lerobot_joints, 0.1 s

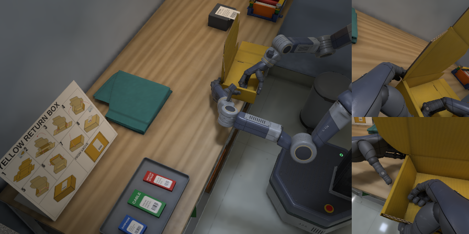R joints 11 37 -55 90 34 -70 63, 476 104 836, -25 59 -77, 97 8 -25, 51, tips 16 14 124, 21 81 125, 4 80 125, -11 79 121, -26 82 109. L joints 46 42 -48 64 98 -71 3, 566 153 883, -22 -91 -34, -98 20 8, 93, tips -4 3 122, 19 -103 125, 4 -106 126, -12 -107 121, -28 -104 102. Torso joints 520. Base. Camera 312 1185 2008, 27 -54 -79, -90 -44 -1
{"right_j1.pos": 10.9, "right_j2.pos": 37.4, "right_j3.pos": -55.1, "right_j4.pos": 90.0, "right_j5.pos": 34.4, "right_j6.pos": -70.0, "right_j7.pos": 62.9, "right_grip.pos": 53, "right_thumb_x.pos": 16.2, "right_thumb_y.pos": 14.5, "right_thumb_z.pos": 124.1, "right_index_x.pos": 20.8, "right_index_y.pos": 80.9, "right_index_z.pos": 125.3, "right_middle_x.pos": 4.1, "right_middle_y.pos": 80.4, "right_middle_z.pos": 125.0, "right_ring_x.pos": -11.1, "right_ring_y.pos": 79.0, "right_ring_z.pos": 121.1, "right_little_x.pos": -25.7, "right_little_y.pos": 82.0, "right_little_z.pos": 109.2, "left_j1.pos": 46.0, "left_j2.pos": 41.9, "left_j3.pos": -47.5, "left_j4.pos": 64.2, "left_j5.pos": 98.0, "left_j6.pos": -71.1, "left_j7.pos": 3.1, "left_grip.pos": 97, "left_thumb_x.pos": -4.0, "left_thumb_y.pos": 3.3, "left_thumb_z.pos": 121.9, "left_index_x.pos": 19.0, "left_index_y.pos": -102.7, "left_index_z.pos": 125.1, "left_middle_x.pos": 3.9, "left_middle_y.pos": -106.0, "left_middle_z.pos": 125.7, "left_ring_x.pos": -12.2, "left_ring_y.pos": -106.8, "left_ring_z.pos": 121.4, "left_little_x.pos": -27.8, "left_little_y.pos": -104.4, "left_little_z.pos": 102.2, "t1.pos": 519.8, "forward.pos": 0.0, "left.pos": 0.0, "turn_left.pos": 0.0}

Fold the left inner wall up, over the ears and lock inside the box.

{"right_j1.pos": 11.1, "right_j2.pos": 36.8, "right_j3.pos": -55.2, "right_j4.pos": 89.6, "right_j5.pos": 34.7, "right_j6.pos": -69.6, "right_j7.pos": 62.5, "right_grip.pos": 38, "right_thumb_x.pos": 15.2, "right_thumb_y.pos": 18.5, "right_thumb_z.pos": 124.1, "right_index_x.pos": 20.8, "right_index_y.pos": 79.6, "right_index_z.pos": 125.3, "right_middle_x.pos": 4.1, "right_middle_y.pos": 78.6, "right_middle_z.pos": 125.0, "right_ring_x.pos": -12.9, "right_ring_y.pos": 76.8, "right_ring_z.pos": 121.2, "right_little_x.pos": -27.5, "right_little_y.pos": 79.0, "right_little_z.pos": 109.3, "left_j1.pos": 44.0, "left_j2.pos": 41.6, "left_j3.pos": -45.9, "left_j4.pos": 59.0, "left_j5.pos": 100.8, "left_j6.pos": -72.8, "left_j7.pos": -5.0, "left_grip.pos": 100, "left_thumb_x.pos": 9.0, "left_thumb_y.pos": 10.3, "left_thumb_z.pos": 122.9, "left_index_x.pos": 22.0, "left_index_y.pos": -106.7, "left_index_z.pos": 124.1, "left_middle_x.pos": 4.4, "left_middle_y.pos": -105.8, "left_middle_z.pos": 125.6, "left_ring_x.pos": -12.2, "left_ring_y.pos": -106.6, "left_ring_z.pos": 121.5, "left_little_x.pos": -27.8, "left_little_y.pos": -104.4, "left_little_z.pos": 102.4, "t1.pos": 519.5, "forward.pos": 0.0, "left.pos": 0.0, "turn_left.pos": 0.0}
